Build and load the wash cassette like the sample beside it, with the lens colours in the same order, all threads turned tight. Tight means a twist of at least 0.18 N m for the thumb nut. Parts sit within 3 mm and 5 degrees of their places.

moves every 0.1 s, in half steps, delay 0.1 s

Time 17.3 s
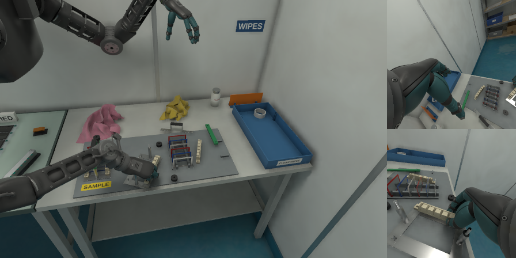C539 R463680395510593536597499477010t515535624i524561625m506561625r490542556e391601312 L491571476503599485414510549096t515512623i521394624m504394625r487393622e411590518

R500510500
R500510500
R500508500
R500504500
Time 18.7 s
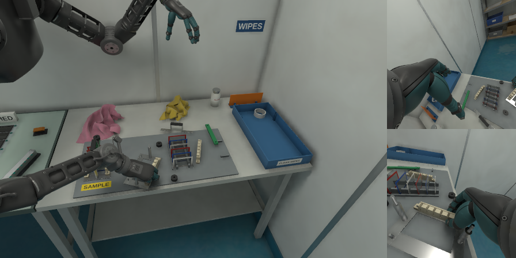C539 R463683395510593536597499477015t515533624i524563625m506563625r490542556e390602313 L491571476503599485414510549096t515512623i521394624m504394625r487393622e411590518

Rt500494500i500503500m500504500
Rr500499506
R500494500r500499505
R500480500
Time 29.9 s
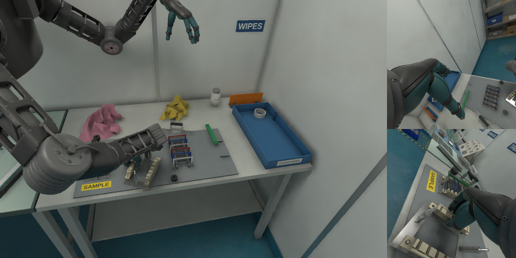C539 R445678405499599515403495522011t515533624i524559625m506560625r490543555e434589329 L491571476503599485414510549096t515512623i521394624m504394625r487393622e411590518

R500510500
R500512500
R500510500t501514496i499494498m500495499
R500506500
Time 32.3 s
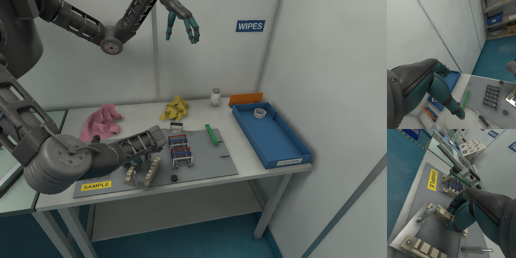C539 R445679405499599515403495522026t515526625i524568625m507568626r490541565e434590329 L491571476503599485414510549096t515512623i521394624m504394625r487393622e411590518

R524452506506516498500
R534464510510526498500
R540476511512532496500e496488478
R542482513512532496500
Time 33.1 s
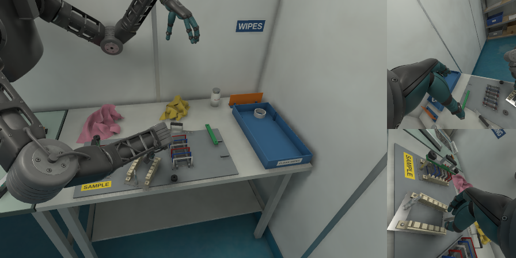C539 R461667410514595526419496558026t515526625i524568625m507567626r490540566e431586321 L491571476503599485414510549096t515512623i521394624m504394625r487393622e411590518

R542494513510532492500
R542496515510532492500
R542498513510532490500
R542498515510532488500
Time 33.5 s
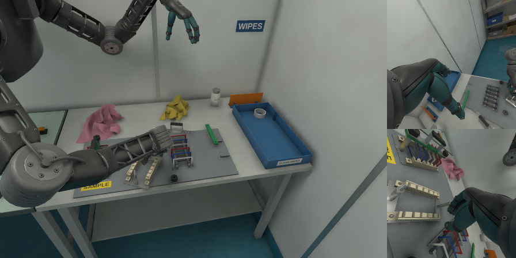C539 R471666413526592528435496576026t515526625i524568625m507567626r490540566e429586319 L491571476503599485414510549096t515512623i521394624m504394625r487393622e411590518

R542498515508534488500e498500498
R540500515508534490500e502500502
R540502515508532490500
R538504515506530488500
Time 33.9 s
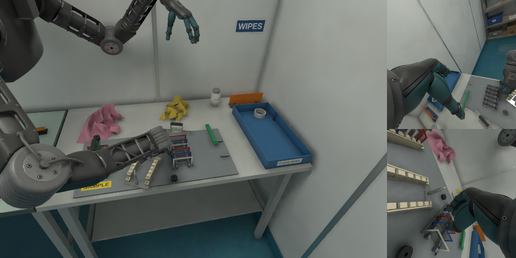C539 R481666416541588524456496590026t515526625i524568625m507567626r490540566e428587319 L491571476503599485414510549096t515512623i521394624m504394625r487393622e411590518

R534504516504526488500
R530504512504522490500
R522508508502516494500
R512512506502510496500
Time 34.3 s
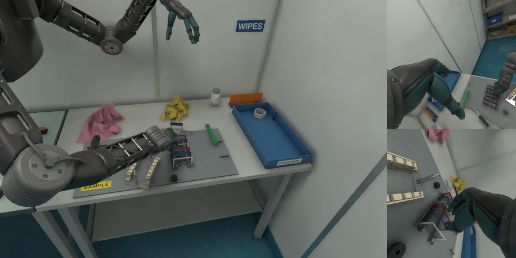C539 R489667419552584518473496596026t515526625i524568625m507567626r490540566e428589321 L491571476503599485414510549096t515512623i521394624m504394625r487393622e411590518

R506510504502506498500
hold
hold
hold
Rt500506500i500496500m500494500
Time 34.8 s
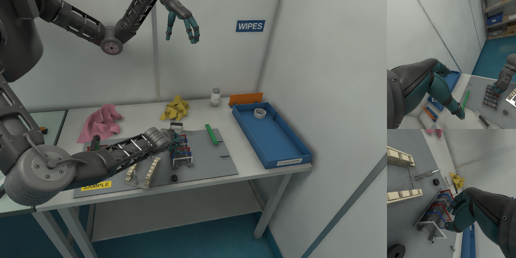C539 R490669419553583517476496597026t515526625i524568625m507567626r490540566e428591322 L491571476503599485414510549096t515512623i521394624m504394625r487393622e411590518

hold
Rt500506500i500495500m500494500
Rt500504500i500495500
Rt500501499i499500500m500498499
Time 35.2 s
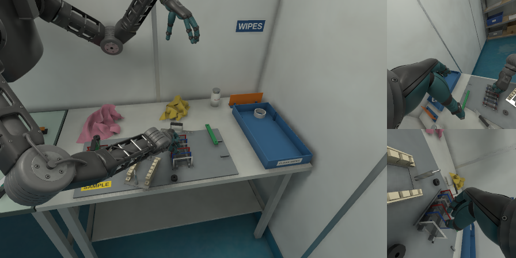C539 R490669419553583517476496597015t515532625i524563625m507561626r490540566e428591322 L491571476503599485414510549096t515512623i521394624m504394625r487393622e411590518

Rt500506498i499498499m499496498r500500499
R500506500t499500500i499500500m500499500r500500501
R500516500t500503500i500497500m500498500r500500499
R500526502t500504499r500500497
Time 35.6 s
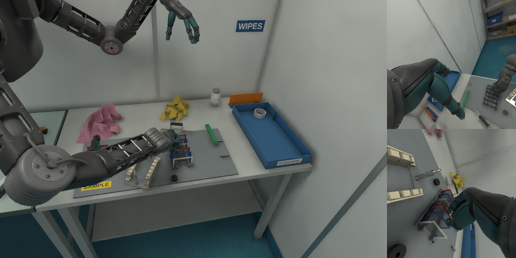C539 R490670419553583517476496597009t515535624i523561625m506558625r490540566e428591322 L491571476503599485414510549096t515512623i521394624m504394625r487393622e411590518

R500530502i500497499m500498499r500500497
R500526502t500498500i501500500m500502500r500500501
R500520500t500496502
R500512500
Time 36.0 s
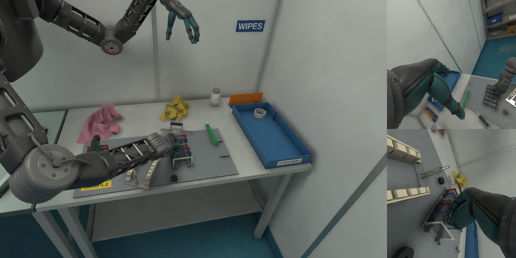C539 R490676420553583517476496597006t515537623i524559625m506558625r490540564e428593325 L491571476503599485414510549096t515512623i521394624m504394625r487393622e411590518

R500506500t500498501r500500501
Rm500501501
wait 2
Rt500506500i500496501m500496501
Ri500496500m500496500
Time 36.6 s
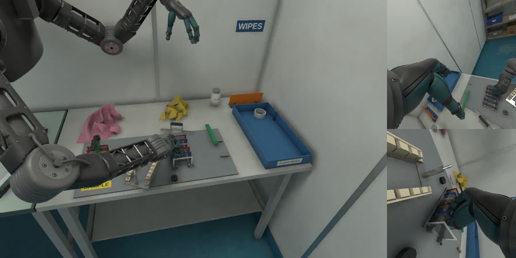C539 R490677420553583517476496597009t515534625i524559625m506558625r490540566e428593325 L491571476503599485414510549096t515512623i521394624m504394625r487393622e411590518

Rt500506500i499494500m500495500
Rm500499499
R502492500t500505498i499497499m500497499r500500499
R500478500t501507497i499497498r500500497
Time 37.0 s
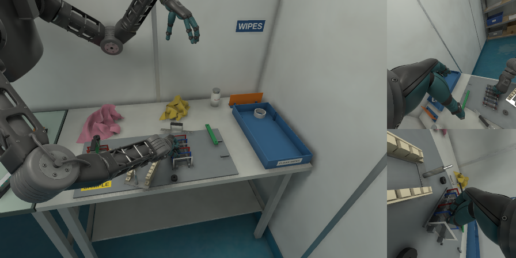C539 R490677420553583517476496597000t515540625i524554626m506554625r490540566e428593326 L491571476503599485414510549096t515512623i521394624m504394625r487393622e411590518

R498462500t501507498i500497499m500496499
R494448496500502502500r500500497
R478440486500506502500r500500497
R452440473500514500500t500506498
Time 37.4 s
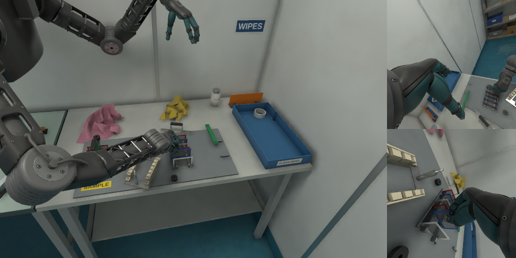C539 R489669420553583516477496597000t515541624i524553625m507553625r490540563e428591322 L491571476503599485414510549096t515512623i521394624m504394625r487393622e411590518

R429452461500522500500i499497499r500501497
R417466453500526500500
R413478449500526500500
R413490447500528500500m499496498r500501499
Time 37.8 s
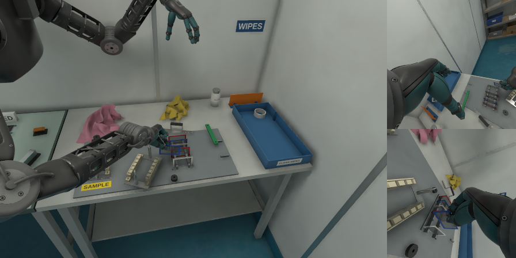C539 R476659412555583508491496600000t515541624i524553625m507553625r490541559e413591310 L491571476503599485414510549096t515512623i521394624m504394625r487393622e411590518

R415502447500528500500
R417512449500526500500
R427522455498522498500
R446532467498518498500
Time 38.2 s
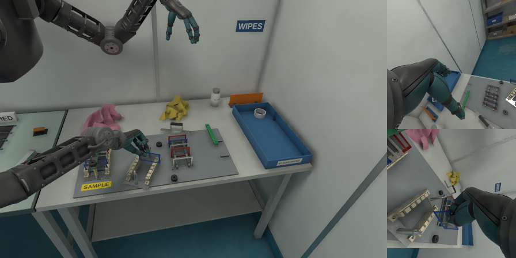C539 R457658400555583497510496599000t515541624i524553625m506553625r490542558e390591302 L491571476503599485414510549096t515512623i521394624m504394625r487393622e411590518

R464536481500512500500
R484532490
R494522496
hold
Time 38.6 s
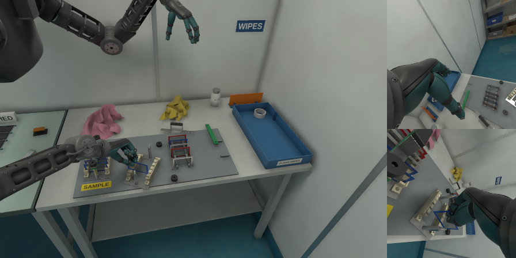C539 R448664395555583492519497598000t515541624i524553625m506553625r490542558e376593303 L491571476503599485414510549096t515512623i521394624m504394625r487393622e411590518

hold
hold
hold
R500502500500498498500
R498504500500496492500
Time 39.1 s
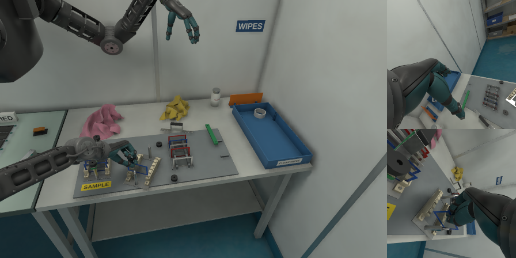C539 R448666395555583492519497598000t515541624i524553625m506553625r490542558e376593303 L491571476503599485414510549096t515512623i521394624m504394625r487393622e411590518

R498506500502496492500
R498508500
R500510500
R500512500
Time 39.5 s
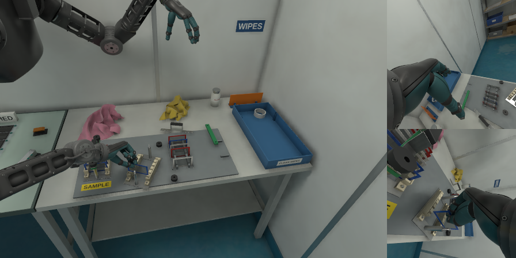C539 R448667395559581494517495598000t515541624i524553625m506553625r490542558e374594304 L491571476503599485414510549096t515512623i521394624m504394625r487393622e411590518

R500512502
R500510500
R500510500
R500512498
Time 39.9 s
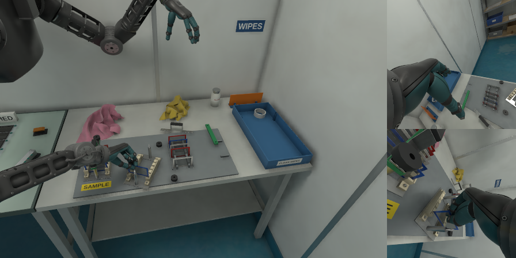C539 R448669395559581494517495598000t515541624i524553625m506553625r490542558e373595305 L491571476503599485414510549096t515512623i521394624m504394625r487393622e411590518

R500512500
R500510500
R500510500
R500512500
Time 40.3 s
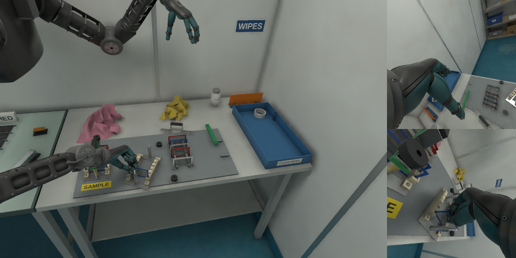C539 R448672395559581494517495598000t515541624i524553625m506553625r490542558e373596306 L491571476503599485414510549096t515512623i521394624m504394625r487393622e411590518

R500510500
R500508500
R500506500
R500504500
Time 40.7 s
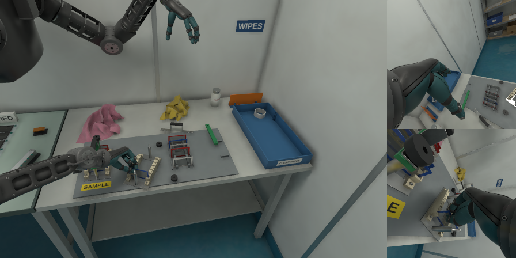C539 R448674395559581494517495598000t515541624i524553625m506553625r490542558e372597307 L491571476503599485414510549096t515512623i521394624m504394625r487393622e411590518

R500502500
R500502500
hold
hold
Rt500504499m500498499
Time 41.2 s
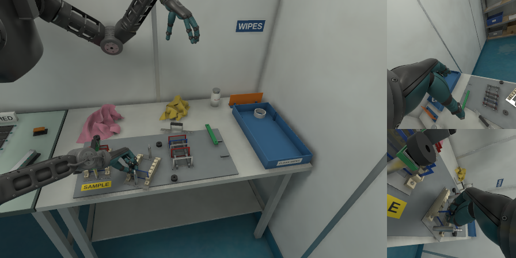C539 R448675395559581494517495598000t515540625i524553625m506552625r490542558e372597307 L491571476503599485414510549096t515512623i521394624m504394625r487393622e411590518

Rt500501500i500499500m500499500
Rt500498500i500502500m500502500
Rt500497500i500504500m500504500
hold
Rt500498500r500500501
R500494500r500499504
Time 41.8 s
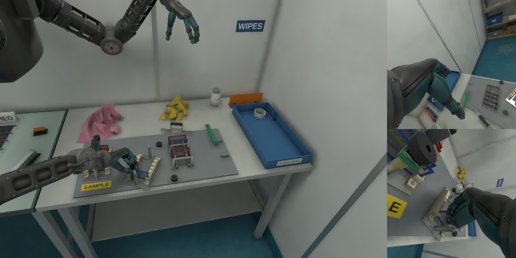C539 R447675395559581494517495598003t515538625i524556625m506556625r490542558e372597307 L491571476503599485414510549096t515512623i521394624m504394625r487393622e411590518

R500478500r500499505
R506464506500498500500r500499505
R520460524500494502500r500499504
R537464543500488506500
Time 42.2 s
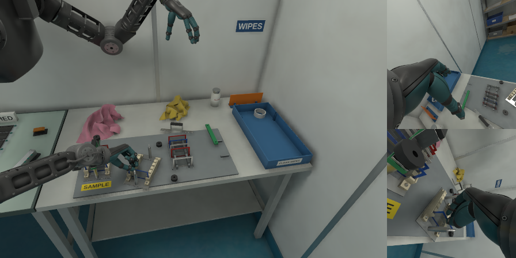C539 R448669396559581495516495599004t515537625i524557625m506556625r490541564e374595306 L491572476503599485414510549096t515512623i521394624m504394625r487393622e411590518

R553472565500482510500e598512517
R563482579500480512500
R563490589502478512500
R567494585500478510500
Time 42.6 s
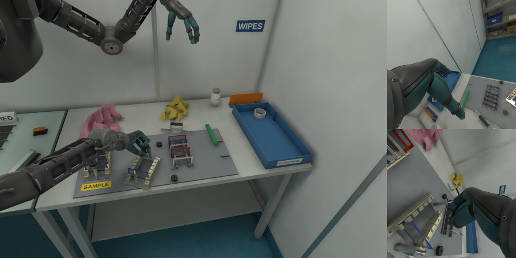C539 R460665411553585502503496600004t515537625i524557625m506556625r490540566e394598309 L491571476503599485414510549096t515512623i521394624m504394625r487393622e411590518

R569498583500478512500
R567500585500478512500e603498573
R565504583498478510500e591496579
R557508575498480510500e579494581
